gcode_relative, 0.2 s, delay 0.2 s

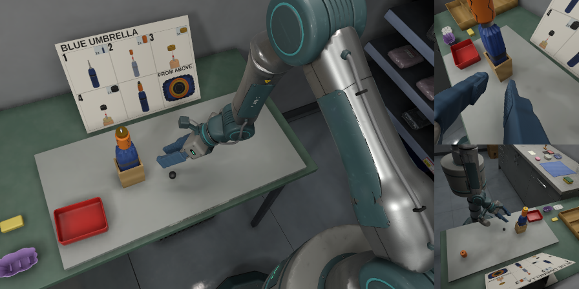R 594 2 161, 49 48 -73, 41 -86 -28, 34. Base. Camera 219 309 1015, 30 -43 -85, -69 -71 12

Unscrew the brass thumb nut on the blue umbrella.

G91 G1 X17.2 Y15.3 Z41.1 A-5.1 B1.9 C3.7 S41.7
